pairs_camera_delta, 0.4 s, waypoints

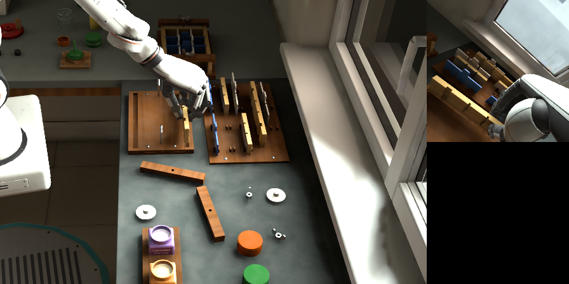R -74 -78 1710, -1 79 62, 99 -7 11, 6, tips 22 52 176, 33 80 178, 9 79 178, -14 60 79, -31 60 72. Base. Camera 1131, 5 -76 -65

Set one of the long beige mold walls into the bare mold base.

position x=-1 y=+7 z=+6 rotation rx=+0.1 ry=+0.1 rz=+0.0 grip=-6 thumb thumb_x=+3 thumb_y=+26 thumb_z=-10 index index_x=-2 index_y=-11 index_z=-4 middle middle_x=-2 middle_y=-14 middle_z=-7 ring ring_x=+0 ring_y=+0 ring_z=+0 little little_x=+1 little_y=-1 little_z=+0 | base forward=+0 left=+0 turn_left=+0.0
